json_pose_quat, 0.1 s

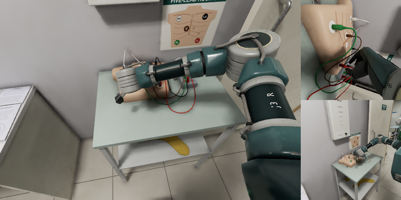R 596 -123 100, 17 -76 -63, 98 22 0, 8, tips 15 30 124, 15 63 126, 6 43 74, -10 40 66, -21 39 59. Base. Head -10 50. Camera 130 -16 529, 63 -11 -77, -17 -99 0
{"arm": {"position": [0.596, -0.123, 0.100], "rotation": [0.338, 0.566, 0.703, -0.269], "gripper": 0.008, "thumb": [0.015, 0.030, 0.124], "index": [0.015, 0.063, 0.126], "middle": [0.006, 0.043, 0.074], "ring": [-0.010, 0.040, 0.066], "little": [-0.021, 0.039, 0.059]}, "base": [0.000, 0.000, 0.000], "head": [-0.173, 0.872]}

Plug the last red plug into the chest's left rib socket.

{"arm": {"position": [0.572, -0.107, 0.141], "middle": [0.006, 0.044, 0.074]}}
